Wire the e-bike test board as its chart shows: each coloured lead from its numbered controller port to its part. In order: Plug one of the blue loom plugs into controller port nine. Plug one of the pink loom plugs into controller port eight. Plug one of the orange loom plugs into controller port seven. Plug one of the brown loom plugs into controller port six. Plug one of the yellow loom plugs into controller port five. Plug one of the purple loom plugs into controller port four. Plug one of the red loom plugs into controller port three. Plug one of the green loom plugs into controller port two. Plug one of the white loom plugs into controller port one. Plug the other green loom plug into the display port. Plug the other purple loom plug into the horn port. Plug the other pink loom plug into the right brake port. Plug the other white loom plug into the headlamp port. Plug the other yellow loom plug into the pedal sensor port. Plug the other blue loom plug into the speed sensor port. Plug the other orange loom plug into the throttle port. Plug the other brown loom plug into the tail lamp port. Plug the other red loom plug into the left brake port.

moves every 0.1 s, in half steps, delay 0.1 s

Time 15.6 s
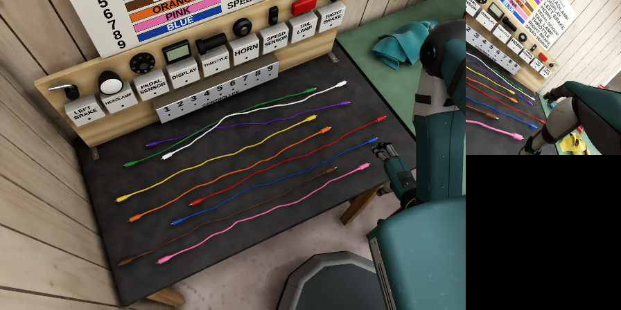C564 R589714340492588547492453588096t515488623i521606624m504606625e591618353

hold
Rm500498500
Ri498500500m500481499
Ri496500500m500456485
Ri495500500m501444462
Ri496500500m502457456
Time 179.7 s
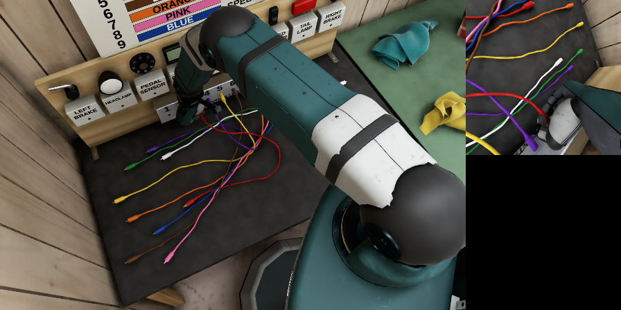C564 R468732399536577552426558465000t518536606i518556608m506545562e499600346

R500500506500502500500
R499502510498504500500
R499502512496506500500
R499504510
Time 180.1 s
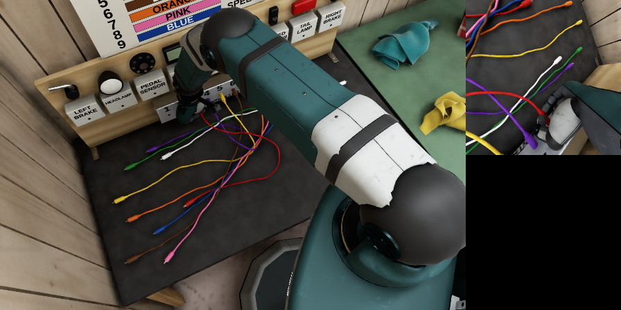C564 R468732401537578551426558466001t518535606i518556608m506545562e499601346

R497506508
R495508508500500500500
R496508506
R496508506
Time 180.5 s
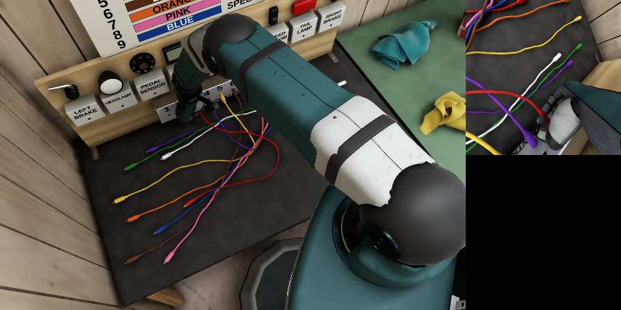C564 R468733403538578550426558466001t518535606i518556608m506545562e499604346

R496506504t501508497m500500501
R496502506t501509497i502490493
R496498506t501511496i503488492
R496492506t501513494i503487491
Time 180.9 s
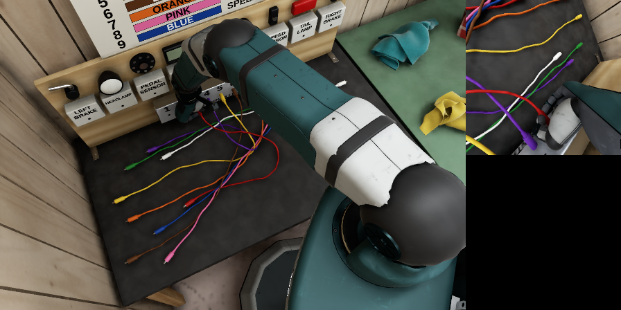C564 R467734403538578550426558466001t518535606i519556608m506545563e499606346

R495490508t501515492i504485489
R495492508t501517491i504483487
Rt501518490i504482486
hold
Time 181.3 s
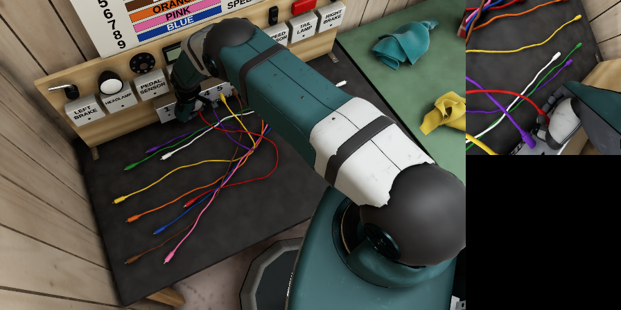C564 R467733403538578549426558466000t518535606i519556608m506545563e499606346

hold
hold
R495494508
R493492511
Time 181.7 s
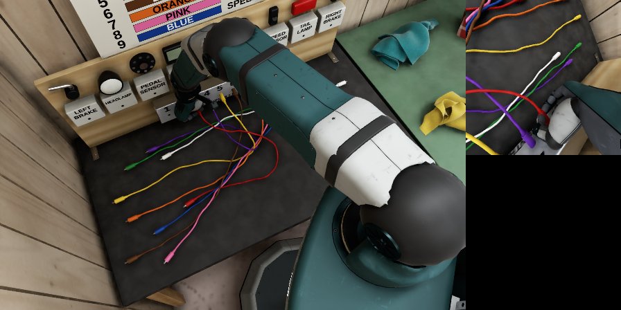C564 R467733403538578549426558466000t519536606i519556608m506545563e499606346

R491492515
R491492517
R490494519
R488494521
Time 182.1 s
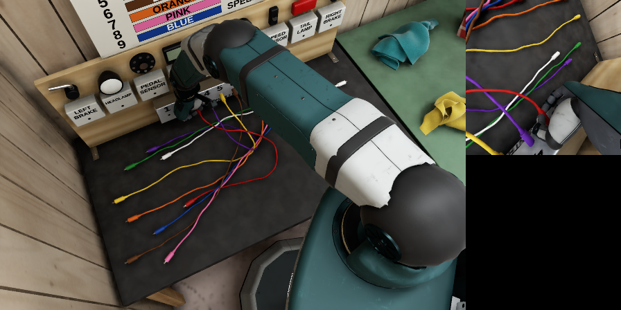C564 R466733404538578549426558466000t519536606i519556608m506545563e499607346

hold
Rt501519489i503482488
hold
hold
R493494509
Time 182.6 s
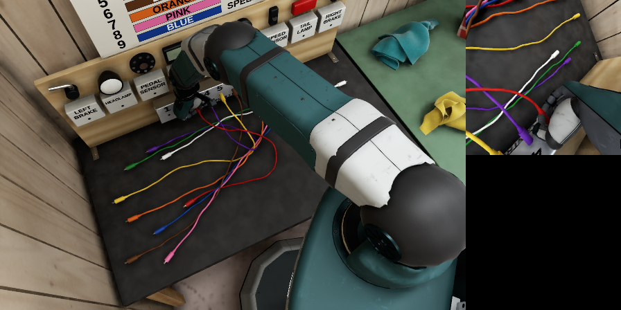C564 R466733405538578549426558466000t519536606i519557608m506545563e499608346

R496496506
R496496506
Rt501514492i502486491
Rt500505497i500495497
Rt500499500i500501500
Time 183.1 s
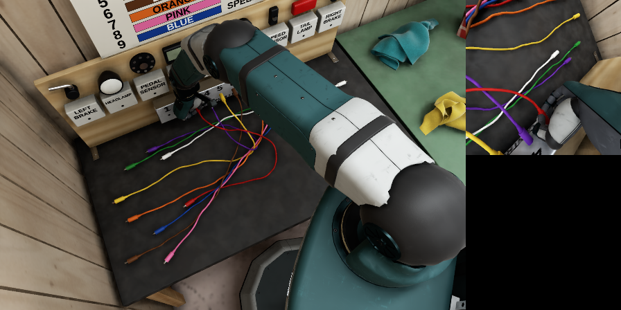C564 R466733405538578549426558466000t519536606i519557608m506545563e499607346

Rt500497500i500503500
Rt499495501i500505500
Rt499492499i499510499m500499505
Rt498493500i498508499m500498507
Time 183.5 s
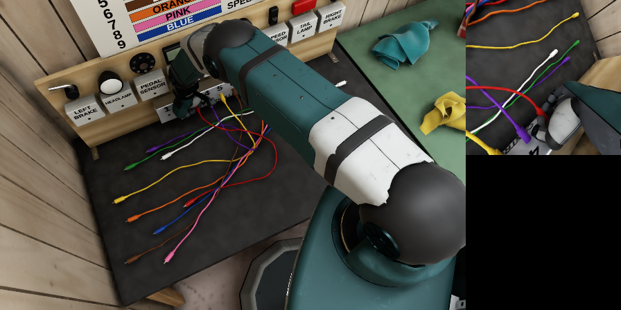C564 R465732406538578550426558466006t519532606i519561608m506545563e499607346

Rt499497500i499504499m500499506
R500498498m500498507
R497482482500498500500i500499500m500499507
R497464464500496500500m500500506
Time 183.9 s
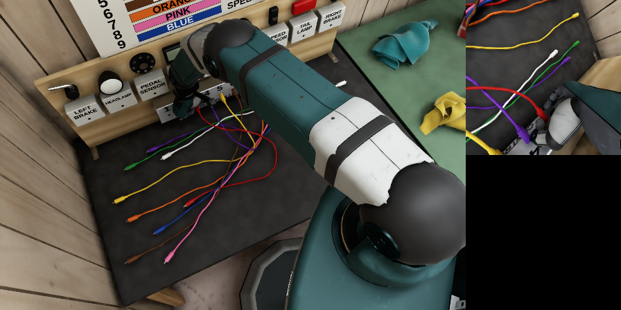C564 R466732405538578550426558466012t518528606i518567607m506543571e499607346

R510446445m500501502
R529442436502500502500
R554454458504514506500m500501499
R575474490503528508500
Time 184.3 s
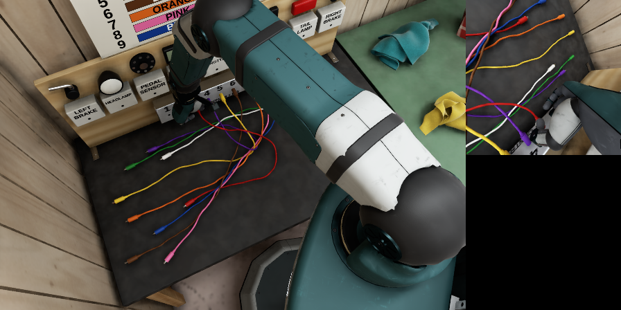C564 R469721394536578551425557466012t518528606i518566608m506543575e497590344

R583490517505536510500
R578498528507536513500
R576500530507536513500
R578500530507538513500
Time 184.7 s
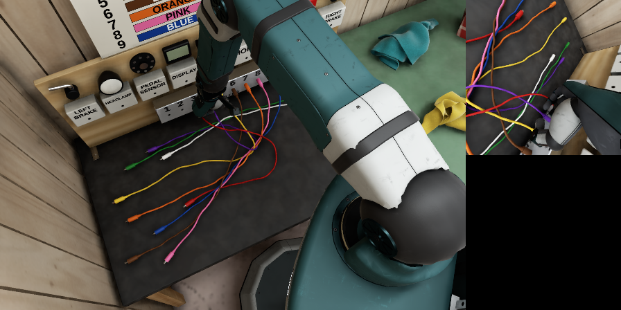C564 R485720397542579545415551489012t518528606i518566608m506544574e505582348

R578500530507538513500
R578500530507536513500
R576500530507534513500
R576502530507536513500
